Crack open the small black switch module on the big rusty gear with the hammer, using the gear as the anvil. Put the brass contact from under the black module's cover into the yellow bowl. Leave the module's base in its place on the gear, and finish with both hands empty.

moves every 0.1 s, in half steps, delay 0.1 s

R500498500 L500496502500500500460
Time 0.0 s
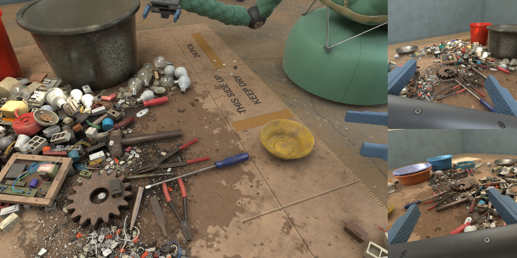C545 R461606512487507401401491513110e575647614 L566585333403507524525526593110e682650403

L487504508494504499460
L465514521484512500460
L438526535474522498460
L418536549466528499470
L403544557458532498500
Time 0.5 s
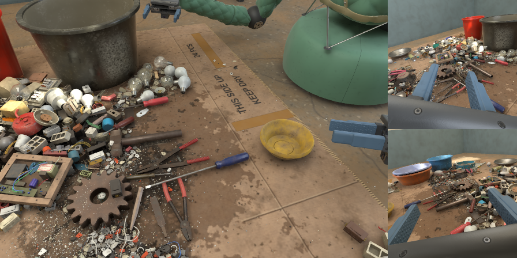C545 R461606512487507401401491513110e575647614 L557589338406512534535538586036e680649400

L396548560456536498500e448480456
L392550563454538497500e438476453
L394550561454536497500e436472452
L394552559452536497500e432468452
L395552557452536497500
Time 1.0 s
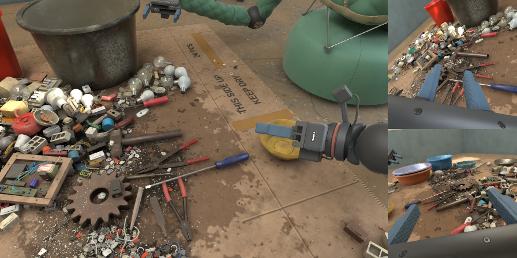C545 R461606511487507401401491513110e575647614 L529603354421531553558565549036e666643389

L392552559452538497500
L395552557454536495500
L393552555454536495500
L391552555452538497500
L393550553452536497500
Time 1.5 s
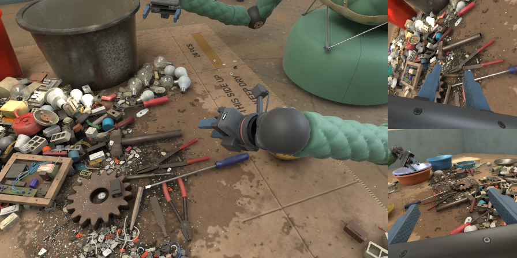C545 R461606512487507401401492513110e575647614 L501618369442557559568573498036e645634378

L393550553452536497500
L391552553452536497500
L392550549454536499500
L392548549454536499500
L388550550452538497500
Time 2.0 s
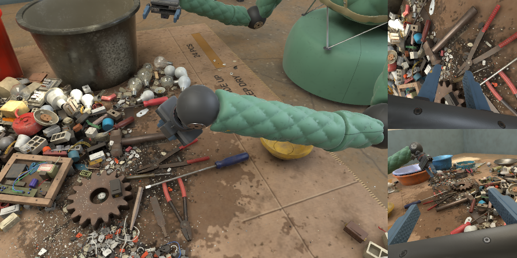C545 R461606511487507401401492513110e575647614 L474632382461580546560560447036e618622376

L388548550452536497500
L390546549452536499500
R502496500 L388548550452536499500
L388546548452536499500
L394544545456534500500
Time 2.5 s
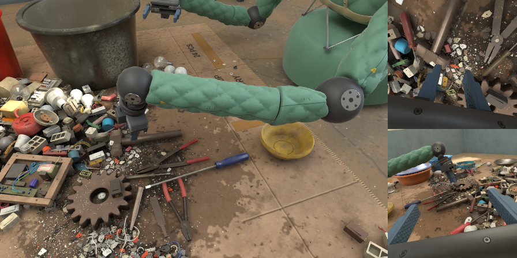C545 R461606512487507401401492513110e575647614 L445646395475595520537528411036e587608385

L403544541460532498500
L421546531470524500500
L440546522478516501500
L462548513486508502500
L477544507
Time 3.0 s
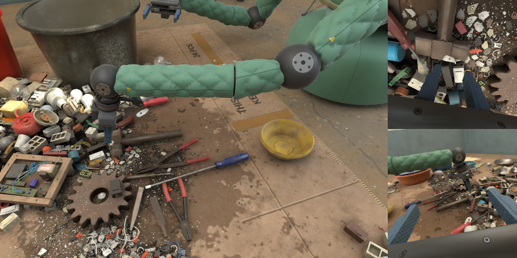C545 R461606512487507401401492513110e575647614 L425659402478598498515501401036e563595404

L492530501
L498510502
hold
hold
L502498500
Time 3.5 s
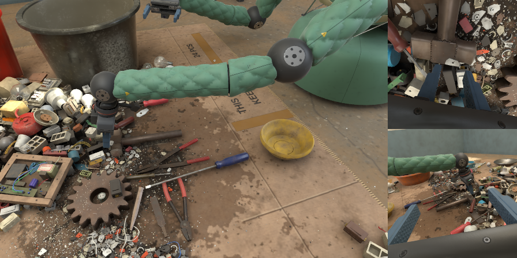C545 R461606512487507401401492513110e575647614 L422665403478597496515500401036e560593409

hold
R500496500
L502494500
hold
hold
hold
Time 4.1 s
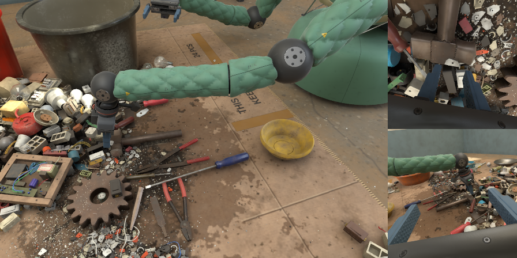C545 R461606512487507401401492513110e575647614 L423665403477597496515500401036e560594409

L500506502500500500496
L498516502
L498516502
L500506500
L502502500
hold
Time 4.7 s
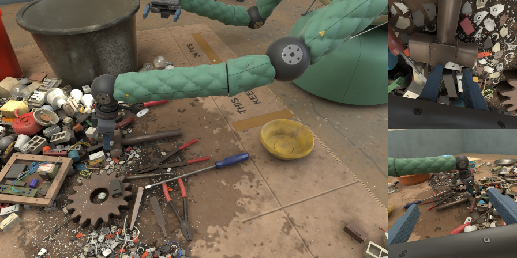C545 R461606512487507401401491513110e575647614 L422667403477597496515500401032e559593411

hold
L502502500500500500490
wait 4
L502502500500500500497
hold
hold
L494490497500500502500
L484482496499500506500
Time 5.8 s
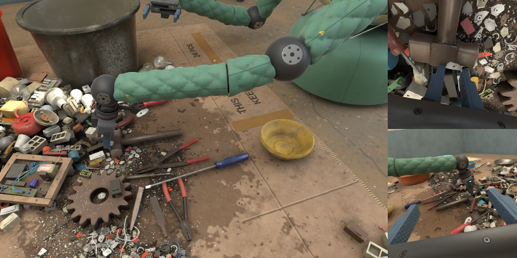C545 R461606512487507401401492513110e575647614 L422667403477597497515500401024e559593411

L468480495498500512500
L460488494498500516500
L466500495498500514500
L482508495499500508507
L494506499
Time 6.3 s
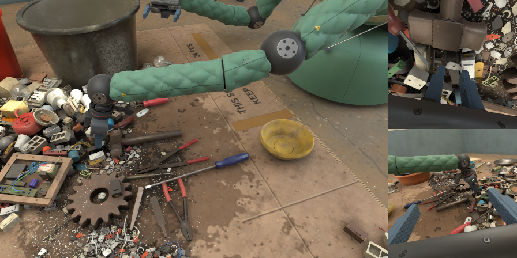C545 R461606512487507401401492513110e575647614 L415666402469595495515500401024e555590414

hold
hold
hold
hold
L506476503
L517458507500498498500
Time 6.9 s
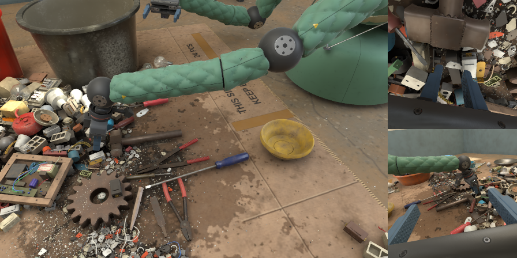C545 R461606512487507401401492513110e575647614 L414667401468595495515500401031e554589416

L546462517501496494500
L575482529501494490515e560556448
L582496532501492490500e561556452
L577496529503492490500
L565498526503494490500
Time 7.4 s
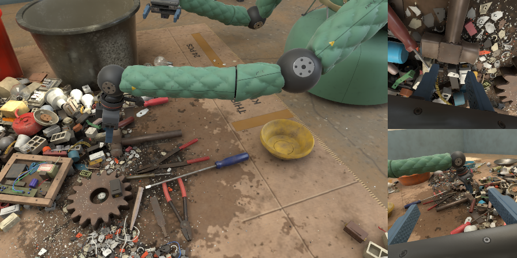C545 R461606512487507401401492513110e575647614 L426661406473596494519499402046e567599403

L550498519503496492500
L531498513
hold
hold
hold
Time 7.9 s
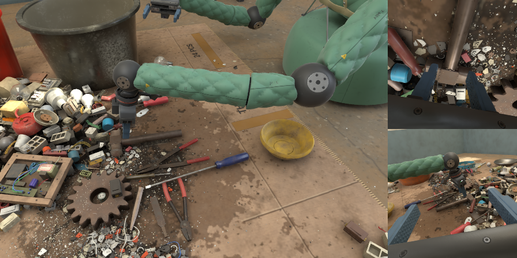C545 R461606512487507401401492513110e575647614 L437661411478597495522500403046e574606399

hold
hold
L498496502
hold
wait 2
L498518500500500500492
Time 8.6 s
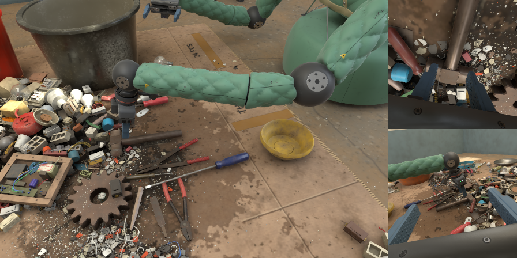C545 R461606512487507401401492513110e575647614 L437661411478597495522500403046e574605399

L494540499
L494552501
L492546499
L494536497
L494526499
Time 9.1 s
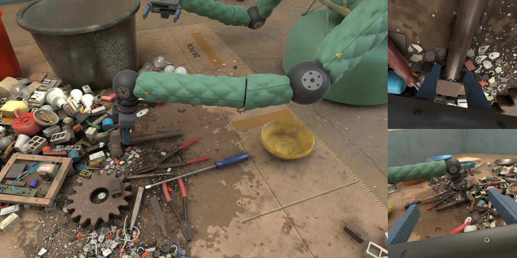C545 R461606512487507401401492513110e575647614 L435670411478597495522500403038e572607403

L496512499
hold
hold
L502498500500500500462
hold
hold
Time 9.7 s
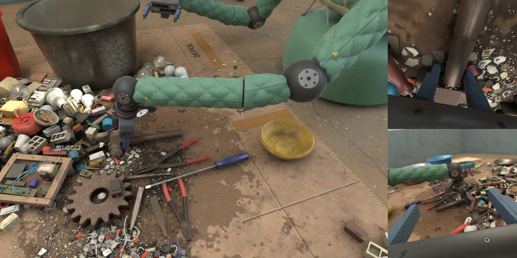C545 R461606512487507401401492513110e575647614 L434674410478597495522500403038e571607405

hold
hold
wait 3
L500486500
L500472500
L500454500
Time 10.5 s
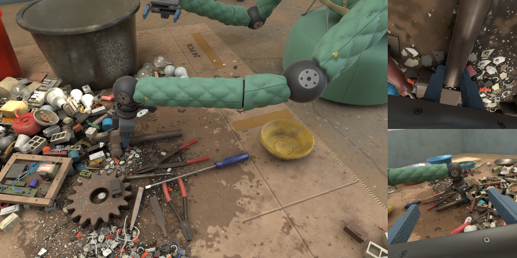C545 R461606512487507401401492513110e575647614 L435674410479598495522500403026e571607405

L498436500
L498426500
L500424498501500504500
L499416490506498513500e517494468
L504408474515498522500e537506453
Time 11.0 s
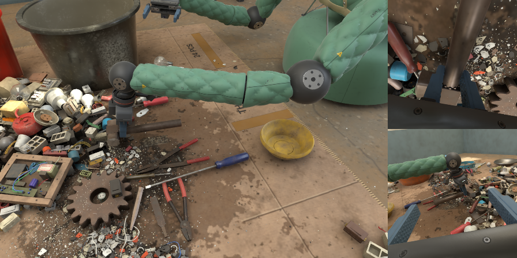C545 R461606512487507401401492513110e575647614 L435660410477597496522501403026e572605401

L504402458525498536500e563522440
L508404447532496547500e581538441
R500498498 L509404439535494552500e586542448
L509398435537494554500e585542460
R502496498 L509396437537496554500e577540473
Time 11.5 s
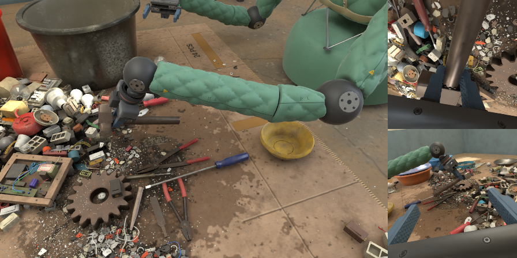C545 R461606512487507401401492513110e575647614 L436637399445581517519533408026e588610387

L511398437537496554500e567540483
L512394433536494556500e559540494
R500498500 L513394435537494554500e548538505
L514394433537494554500
L515400438535494552500
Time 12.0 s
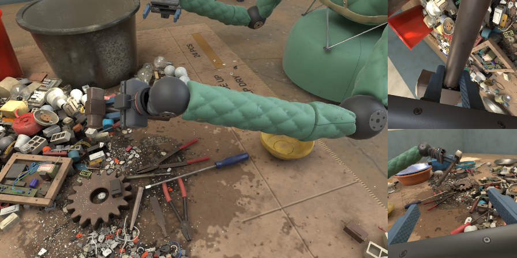C545 R461606512487507401401491513110e575647614 L439612382415539535499565424026e605620382

L515408440532494547500
L514416447526496540500
L510426457523498536500
L509438465520498531500
L507462481514498518500
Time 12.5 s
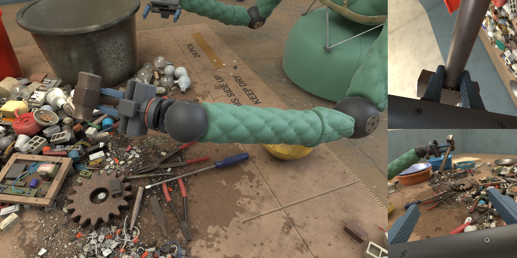C545 R461606512487507401401491513110e575647614 L442592368407496536475578443026e607627390

L503482494
L500490500500500502500
hold
hold
L500638500542500476500
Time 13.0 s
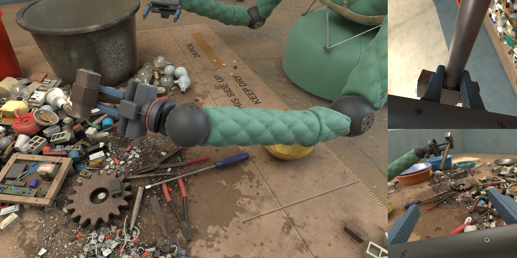C545 R461606512487507401401492513110e575647614 L442589366407491535472579445026e605628393

L498776500582500453500
L501834504593500447500e509544566
L499768504579498455500e480512544
L502692502558500464500e468494526
L501520504507500497500e493500507
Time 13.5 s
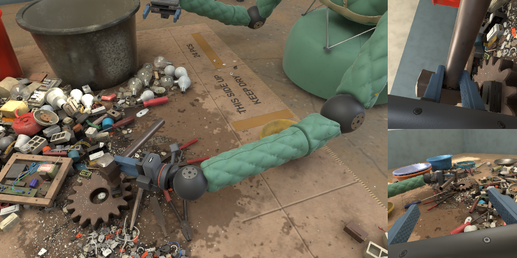C545 R461606512487507401401491513110e575647614 L442652366406505533507600505028e606635403

L506380503459498518500e527508482
L502310500441498528500e529502468
L500342500461500521500e510492475
L502444502487500508500e501494494
hold
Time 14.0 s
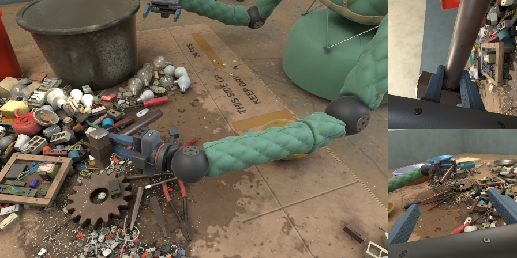C545 R461606512487507401401491513110e575647614 L442626367406500533492597479026e608634400

L500492500
hold
hold
L500418502478500515500
L500346502458500528500
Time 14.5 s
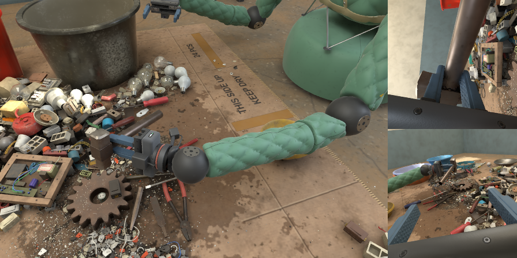C545 R461606512487507401401492513110e575647614 L442627367405499533492597479026e608634400

L498296502446500535500
L500346502458500526500
L498530500513500496500e499506508
L498730498568500463500e512534544
L500820500590500448500
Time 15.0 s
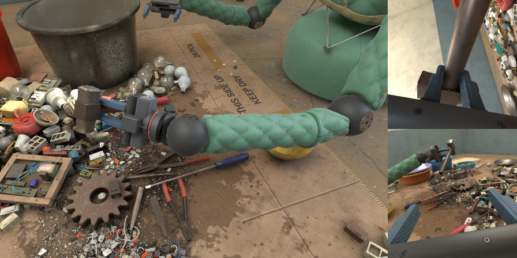C545 R462606512487507401401491513110e575647614 L442607367406495533482591462026e606630395

L502776502581500455500
L502690502557500466500
L504524503507500495500
L506386501460496514500e529506478
L502314500444498526500e530502464
